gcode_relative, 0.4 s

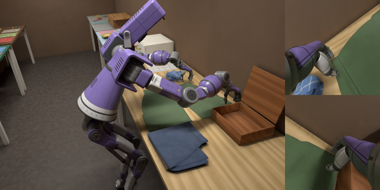R 705 -187 48, 0 0 -100, 100 -1 0, 52, tips 15 13 124, 21 80 126, 4 81 125, -12 81 122. L 596 211 47, 0 0 -100, -100 1 0, 52, tips 14 -13 125, 21 -80 126, 4 -80 126, -12 -81 122. Base. Camera -188 -1211 820, 24 84 -49, 95 -31 -5

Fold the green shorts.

T1 G91 G1 X0.4 Y-0.3 Z-0.9 A0.0 B0.0 C0.0 S52.3
T2 G91 G1 X0.4 Y0.3 Z-0.5 A0.0 B0.0 C0.0 S52.3
